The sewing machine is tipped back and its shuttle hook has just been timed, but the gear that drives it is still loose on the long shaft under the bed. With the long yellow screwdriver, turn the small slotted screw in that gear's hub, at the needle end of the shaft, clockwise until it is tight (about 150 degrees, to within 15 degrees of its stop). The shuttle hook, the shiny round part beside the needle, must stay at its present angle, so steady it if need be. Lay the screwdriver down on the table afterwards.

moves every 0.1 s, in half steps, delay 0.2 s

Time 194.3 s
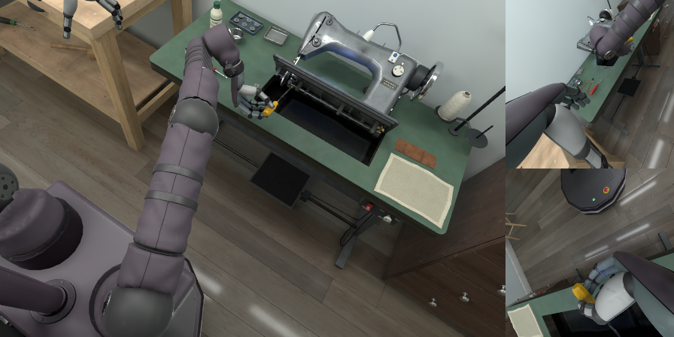C560 R540693410591531473463590476016t515525640i522556640m505555640r487551636l473553620e489631345 L414656436500600500412500452115t515525637i521391640m504390641r487390636l472391619e369573341

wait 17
R501498498
hold
hold
R501498498
hold
hold
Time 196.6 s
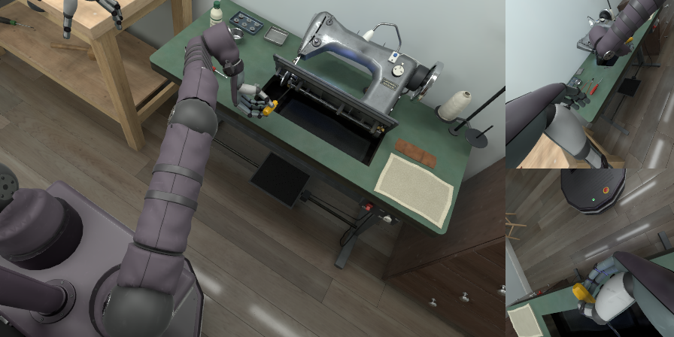C560 R539692410591531473463590476016t515525640i522556640m505555640r487551636l473553620e489632346 L414656436500600500412500452115t515525637i521391640m504390641r487390636l472391619e369573341

hold
hold
hold
Rt501531489r502494498
hold
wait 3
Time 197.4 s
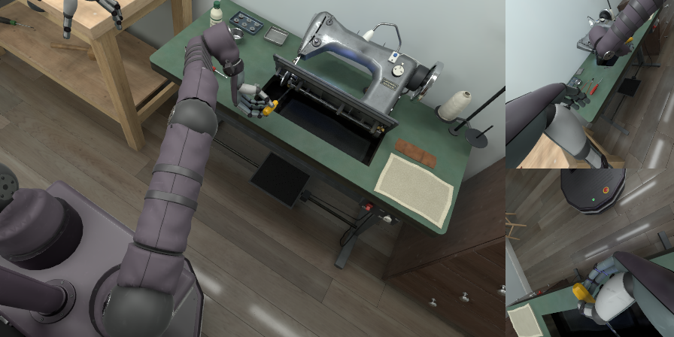C560 R539692410591531473463590476016t516525640i522556640m505555640r488551636l473553620e489632346 L414656436500600500412500452115t515525637i521391640m504390641r487390636l472391619e369573341

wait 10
R500498496
R498498495
R497502494
R493504496
R495504497
hold
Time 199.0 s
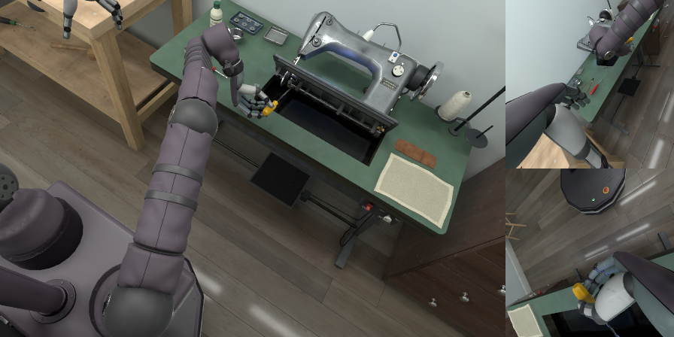C560 R539693410591531473463590476016t516525640i522556640m505555640r488551636l473553620e489632346 L414656436500600500412500452115t515525637i521391640m504390641r487390636l472391619e369573341

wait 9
Rm499488494r501494497
hold
hold
hold
hold
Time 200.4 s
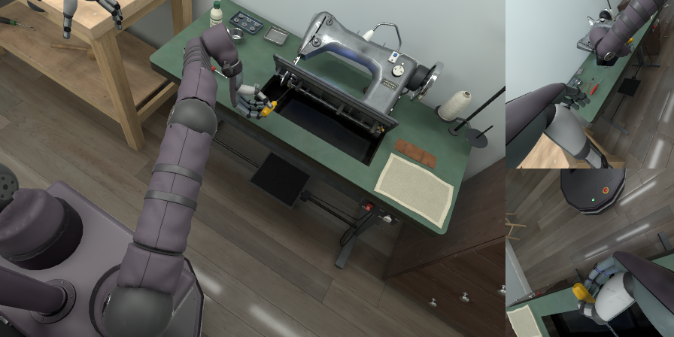C560 R539693410591531473463590476016t516525640i522556640m504555640r488551636l473553620e489632346 L414656436500600500412500452115t515525637i521391640m504390641r487390636l472391619e369573341

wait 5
R498500499
R497500501
hold
hold
hold
hold
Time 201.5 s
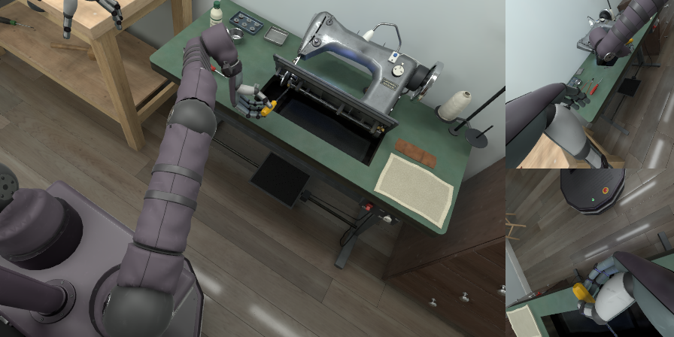C560 R538693410591531473463590476016t516525640i522556640m504555640r488551636l473553620e488633346 L414656436500600500412500452115t515525637i521391640m504390641r487390636l472391619e369573341

hold
hold
hold
hold
hold
Rt499531489r500495498
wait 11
R502500496
R503502495
hold
R501502494
hold
hold
